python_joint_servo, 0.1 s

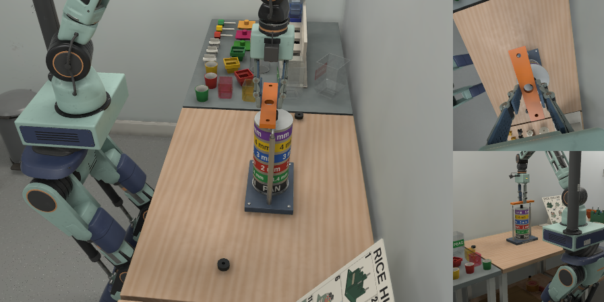R joints -15 26 -27 90 13 68 -105, 539 -41 303, -1 0 -100, 100 1 -1, 37. Torso joints 355. Base. Camera 568 -1011 934, -11 76 -64, 99 12 -2
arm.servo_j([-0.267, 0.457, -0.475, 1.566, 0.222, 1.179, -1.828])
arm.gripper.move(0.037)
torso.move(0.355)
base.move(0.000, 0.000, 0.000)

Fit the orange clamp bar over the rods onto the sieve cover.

arm.servo_j([-0.255, 0.492, -0.466, 1.533, 0.235, 1.174, -1.830])
arm.gripper.move(0.000)
